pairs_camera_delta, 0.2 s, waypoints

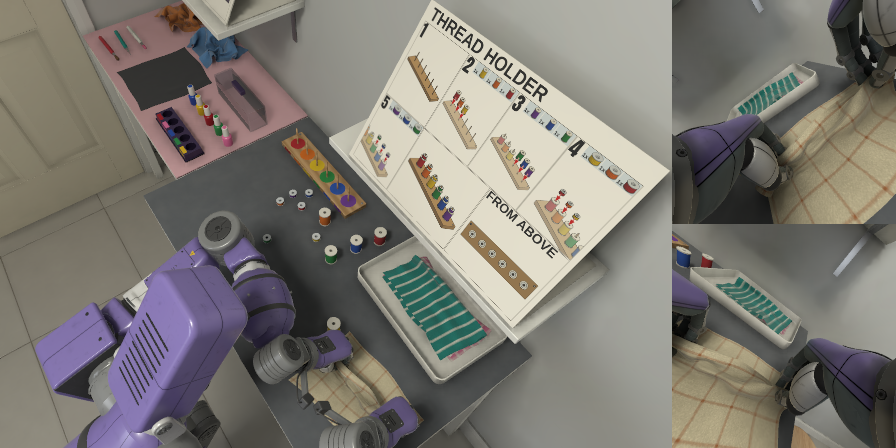R 105 390 980, 4 54 84, 82 -50 28, 0, tips 16 42 122, 21 56 124, 4 58 124, -12 54 122. L 1 304 1082, 5 54 84, -82 50 -27, 0, tips 16 -42 123, 21 -56 125, 4 -56 125, -12 -53 122. Base. Camera 1081, 0 -56 -83

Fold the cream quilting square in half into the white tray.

R: position x=+0 y=+0 z=+0 grip=-1 thumb thumb_x=+0 thumb_y=+4 thumb_z=-1 index index_x=+0 index_y=-3 index_z=-1 middle middle_x=+0 middle_y=-1 middle_z=+0 ring ring_x=+0 ring_y=+1 ring_z=+0 | L: position x=+0 y=-1 z=-1 grip=+1 thumb thumb_x=+0 thumb_y=-5 thumb_z=-2 index index_x=-1 index_y=+4 index_z=-2 middle middle_x=+0 middle_y=+1 middle_z=-1 ring ring_x=+0 ring_y=+0 ring_z=+0 | base forward=+0 left=+0 turn_left=+0.0
